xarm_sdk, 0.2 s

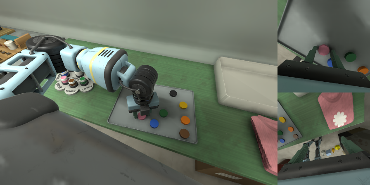R 394 -303 1083, 0 0 -100, 0 -100 0, 110. L 389 115 875, 0 0 -100, 59 -81 0, 47. Base. Head 25 52. Camera 177 32 1316, 56 26 -78, 42 -91 0
right.set_servo_cartesian([394.1, -303.0, 1083.2, -180.0, 0.0, 0.0])
right.set_gripper_position(850)
left.set_servo_cartesian([389.2, 115.1, 874.9, -179.9, -0.1, 36.1])
left.set_gripper_position(361)
base.move(0.0, 0.0, 0.0)
head.move(24.9, 51.7)

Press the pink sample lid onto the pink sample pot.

right.set_servo_cartesian([394.3, -302.8, 1083.1, -180.0, 0.0, 0.0])
left.set_servo_cartesian([389.3, 115.0, 869.2, -179.9, -0.1, 36.1])
